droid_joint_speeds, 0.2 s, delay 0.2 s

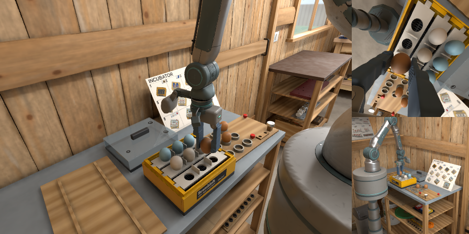R joints -27 37 131 -2 12 88, 382 178 997, 0 -1 -100, 85 53 -1, 41. Torso joints 375. Base. Camera -115 449 1420, 82 -30 -49, -37 -93 -5

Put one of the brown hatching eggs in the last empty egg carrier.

[-0.33, 0.22, -0.13, 0.01, -0.09, 0.31, 0.57, 0.000, 0.000, 0.000, 0.00]
